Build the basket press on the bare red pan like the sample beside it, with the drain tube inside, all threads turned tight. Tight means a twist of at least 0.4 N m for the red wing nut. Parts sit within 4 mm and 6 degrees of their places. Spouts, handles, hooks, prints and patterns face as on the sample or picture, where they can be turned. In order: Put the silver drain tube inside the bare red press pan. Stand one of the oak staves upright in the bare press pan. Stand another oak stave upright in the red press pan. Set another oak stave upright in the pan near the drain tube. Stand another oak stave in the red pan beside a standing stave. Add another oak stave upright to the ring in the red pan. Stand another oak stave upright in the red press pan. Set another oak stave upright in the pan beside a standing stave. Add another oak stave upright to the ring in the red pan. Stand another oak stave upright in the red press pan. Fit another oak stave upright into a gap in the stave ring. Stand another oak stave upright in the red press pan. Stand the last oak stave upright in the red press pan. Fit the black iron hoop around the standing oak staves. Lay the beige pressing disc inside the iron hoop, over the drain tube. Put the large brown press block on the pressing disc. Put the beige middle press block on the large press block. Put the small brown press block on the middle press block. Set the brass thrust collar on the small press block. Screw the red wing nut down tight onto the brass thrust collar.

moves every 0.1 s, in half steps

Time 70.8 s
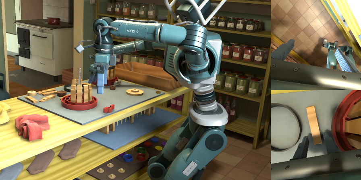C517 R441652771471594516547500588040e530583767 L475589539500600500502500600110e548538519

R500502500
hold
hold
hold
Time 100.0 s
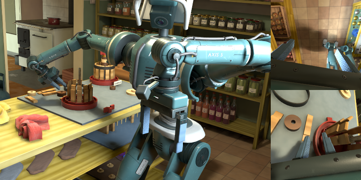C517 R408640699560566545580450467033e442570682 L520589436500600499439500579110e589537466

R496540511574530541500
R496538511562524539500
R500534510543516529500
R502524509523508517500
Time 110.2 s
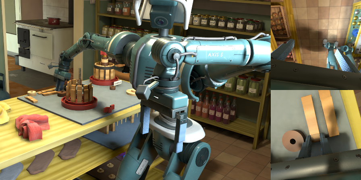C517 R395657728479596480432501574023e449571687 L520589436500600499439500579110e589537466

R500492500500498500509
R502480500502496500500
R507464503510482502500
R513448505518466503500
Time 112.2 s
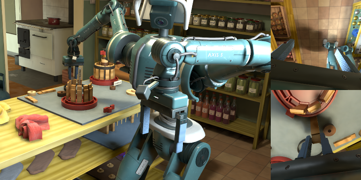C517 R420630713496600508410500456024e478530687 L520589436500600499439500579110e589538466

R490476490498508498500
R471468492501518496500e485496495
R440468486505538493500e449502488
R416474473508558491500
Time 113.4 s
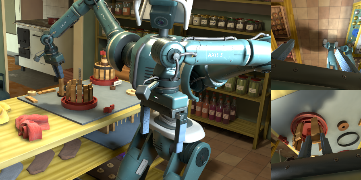C517 R412619675526594522428504569024e454517664 L520589436500600499439501579110e589537466

R552522484508528500500e510500510
R525518499504512499500e505508515
R508510502e502508511
R502504500
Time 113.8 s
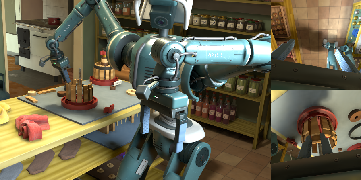C517 R419623673530593523438501578024e455518666 L520589436500600499439500579110e589538466

hold
hold
R500504502502500500490
R500508502504500499500
R500514500503500496500
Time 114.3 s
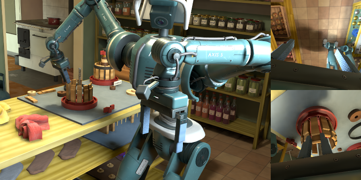C517 R420624673530592524438500578023e454518666 L520589436500600499439500579110e589538466

R500518500
R500522502
R502524502
R502520500500500502500
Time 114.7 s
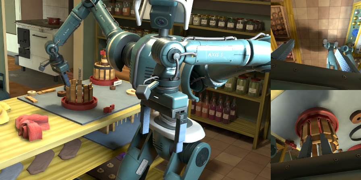C517 R420629673531592524438500578023e451521666 L520589436500600499439500579110e589537466

R502514500
hold
hold
hold
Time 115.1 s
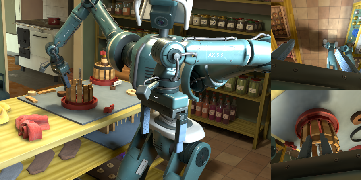C517 R420630673531592525438500578023e451522667 L520589436500600500439500579110e589537466

R500506500500500502510
R500506500500500502506
R500504502500500500500
hold
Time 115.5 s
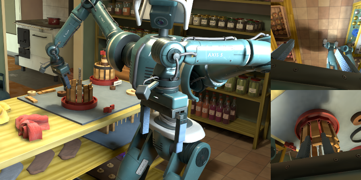C517 R420631674530592524438500578029e450522667 L520589436500600500439500579110e589538466

R498494498
R495488495
R485478493498492500500
R467468492494478501500
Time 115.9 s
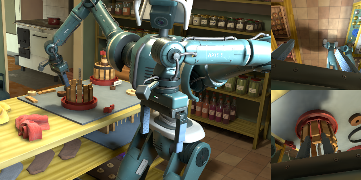C517 R417627672529593525434501575029e451521666 L520589436500600499439500579110e589538466

R446472496489456504511
R427486506487432506500
R413506516487416506500
R406526524491412506500
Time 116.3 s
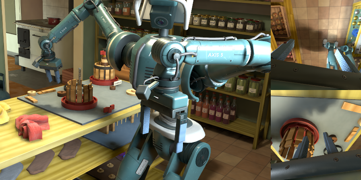C517 R400625675512596526405503531040e452525671 L520589436500600500439500579110e589537466

R402542530495412507500
R406556533499412506500
R412568532503412505500
R421574529509414506500
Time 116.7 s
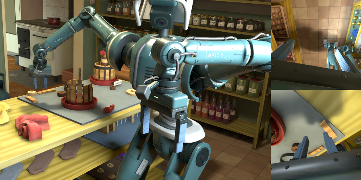C517 R380638682490596527406500465040e447540678 L520589436500600500439500579110e589538466

R436572524511426506500
R456564518509444506500
R476548510506466503500
R491528504502486502500
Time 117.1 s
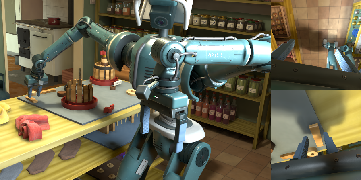C517 R372651685478594526425501434040e443553680 L520589436500600499439500579110e589538466

R498512502
hold
hold
R500500500
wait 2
R500510500
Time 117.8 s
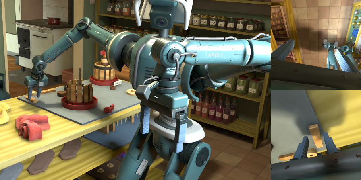C517 R371651685477594526425500434040e443554680 L520589436500600499439500579110e589537466

R500520500502500498500
R500524500
R500522500
R500514500
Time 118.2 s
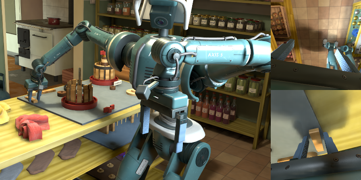C517 R372656686478594527425501434040e442558680 L520589436500600499439500579110e589537466

hold
hold
R500500500500500500460
hold
hold
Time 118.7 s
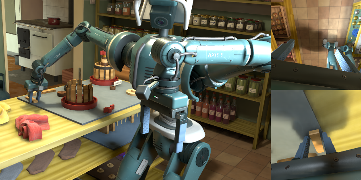C517 R371657686478594527425501434030e442559681 L520589436500600499439500579110e589537466

hold
hold
hold
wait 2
R500492500
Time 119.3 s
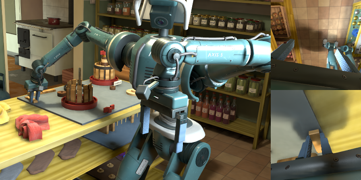C517 R372657686478594527425501434023e442559681 L520589436500600499439500579110e589537466

R505482497500504500500
R525466489498522500500
R547460477496540499500
R575470462498558500500
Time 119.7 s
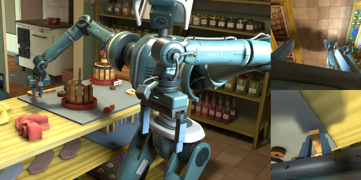C517 R379649682484594529412500452023e443550679 L520589436500600499439500579110e589537466

R595488451498570498500e502448480
R595512453500568498500
R579532460502560498500
R550538475502542500500
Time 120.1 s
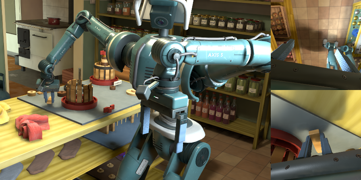C517 R397653672500594535400501497023e442545676 L520589436500600499439500579110e589537466

R522532490502522500500
R507520495500508500500
R500508498500502500500
R500502500
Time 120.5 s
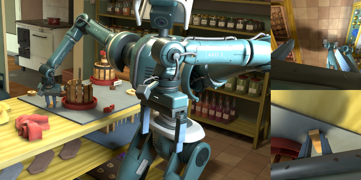C517 R399657671502594535400500504023e441549677 L520589436500600499439500579110e589537466

hold
hold
R500502500500500500517
hold
hold
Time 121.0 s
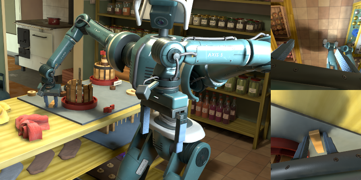C517 R399657671502594535400500504040e441549677 L520589436500600499439500579110e589537466

hold
R500494500
R500486500
R500474502494500501500
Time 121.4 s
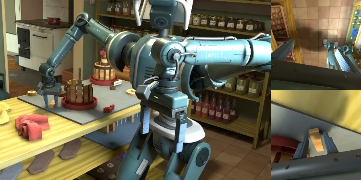C517 R399655671502594535400500504040e441548677 L520589436500600499439500579110e589537466

R499464506484500501500
R501460515467500500500
R501464525453500499500
R501472537445500501500
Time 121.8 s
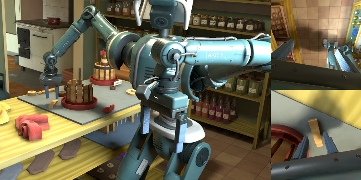C517 R399647675501600507400501504040e449539679 L520589436500600500439500579110e589537466

R501482545442500503500
R501490547441500501500
R501498545441500501500
R502506541440500503500
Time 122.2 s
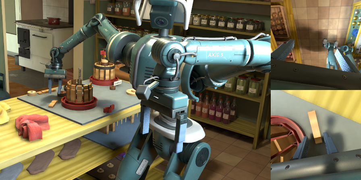C517 R400645685500594467400501504040e459549689 L520589436500600500439500579110e589538466

R502514533442500503500
R500520522451498503500
R498524510467498502500
R497520504482500500500
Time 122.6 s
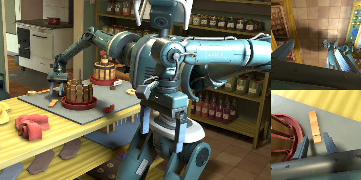C517 R400649689498575434400500503040e452565689 L520589436500600500439500579110e589538466

R500512500
R500506500
hold
hold
hold
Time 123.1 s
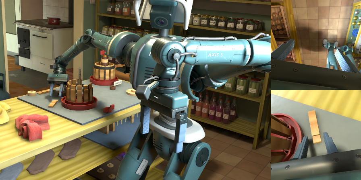C517 R400650689498574432400500503040e450568687 L520589436500600499439500579110e589537466

R502510500500500502500
R502520500500498502500
R500524500
R500524498
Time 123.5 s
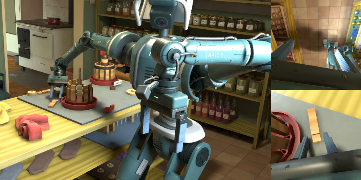C517 R400654689498573432400499502040e448570686 L520589436500600499439500579110e589537466

R500516498
R500506500
hold
hold
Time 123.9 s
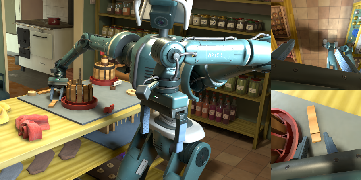C517 R400656689498574432400499503040e447572685 L520589436500600499439500579110e589537466

R500500500500500500460
hold
hold
hold
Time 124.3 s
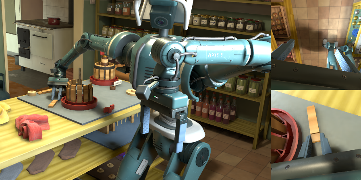C517 R400656689498573432400499503023e447572685 L520589436500600499439500579110e589537466

hold
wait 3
R502492502500502498500
R503482505501508496500
R505462515499524485500
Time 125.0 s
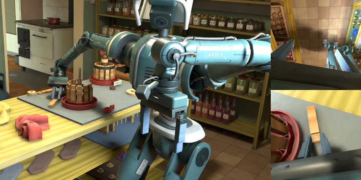C517 R400654690497574433400501505023e448570686 L520589436500600499439500579110e589537466

R511446527498544471500
R521436537496564458500
R530430545493578452500
R536430544490582449500
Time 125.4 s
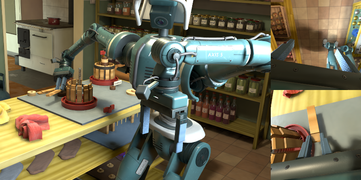C517 R405640698488574434417529548023e457559691 L520589436500600499439500579110e589537466

R543434539486584448500
R548440534482584448500
R553442531479584449500
R556444525477584449500
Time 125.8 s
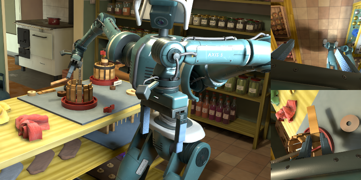C517 R415626705475572436478560577023e467545691 L520589436500600499439500579110e589537466

R559450522475582448500
R560456514471582450500
R562462508467582451500
R561468502464582452500
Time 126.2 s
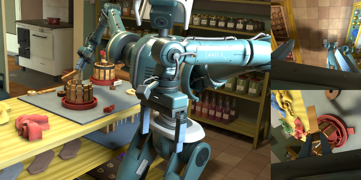C517 R429616709463571439548570552023e473532687 L520589436500600499439500579110e589537466

R558476497462582454500
R553486488458582453500
R551494481456580455500
R544506474452580456500
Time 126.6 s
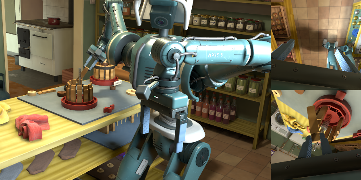C517 R441613706451567445585552488023e476524682 L520589436500600499439500579110e589537466

R537518466449578457500
R528530461450572462500
R518536459456564467500e478506498
R508536469468544477500
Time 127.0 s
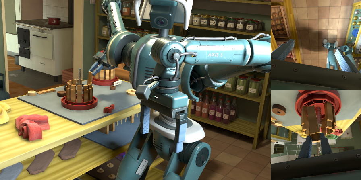C517 R447618698440563450570512430023e473523681 L520589436500600499439500579110e589537466

R502530480480524486500
R498518489491510494500
R498508498
hold
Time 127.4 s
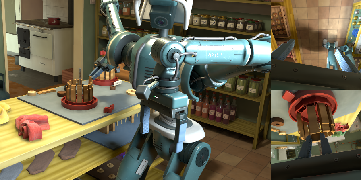C517 R447623695438562451562501422023e471526682 L520589436500600499439500579110e589537466

R500500500
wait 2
R500502498
R500508498502500500500
R500514498
